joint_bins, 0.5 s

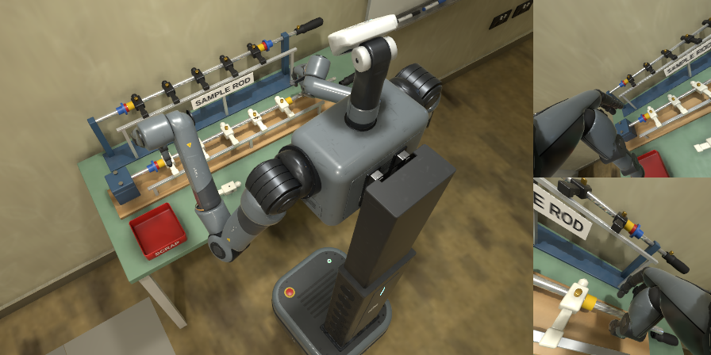R joints 5 33 -26 105 2 -70 55, 552 -271 137, 0 -1 -100, 94 -34 0, 26, tips 16 17 123, 26 75 125, 6 43 75, -13 40 67. L joints 8 21 13 137 24 -109 8, 469 336 372, 0 0 -100, -100 0 0, 96, tips 17 13 122, 29 -106 123, 6 -107 125, -18 -107 121. Torso joints 833. Base. Camera -332 512 1390, 44 -30 -85, -61 -79 -4

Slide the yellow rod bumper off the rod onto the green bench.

142 117 117 120 120 119 135 69 128 128 128 128 128 128 128 128 128 128 128 128 128 128 128 128 128 128 128 255 128 128 128 128 128 128 128 128 128 128 128 128 128 128 128 128
